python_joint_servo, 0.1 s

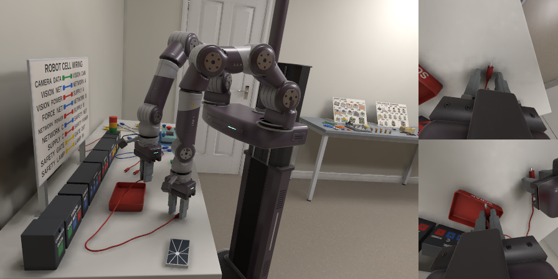R joints -27 52 17 85 0 26 -165, 454 14 903, 1 0 -100, -22 98 0, 11. L joints -9 48 37 92 -1 3 -145, 384 136 820, -1 0 -100, -42 91 0, 35. Torso joints 807. Base. Camera 756 816 1322, -54 -79 -29, -84 53 12
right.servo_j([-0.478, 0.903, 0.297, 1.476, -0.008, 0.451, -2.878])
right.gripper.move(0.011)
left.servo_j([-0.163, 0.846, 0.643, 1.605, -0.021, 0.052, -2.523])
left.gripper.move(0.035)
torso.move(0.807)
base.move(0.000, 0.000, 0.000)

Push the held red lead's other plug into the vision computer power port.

right.gripper.move(0.000)
left.servo_j([-0.162, 0.864, 0.646, 1.592, -0.022, 0.042, -2.523])
base.move(0.000, 0.000, 0.001)
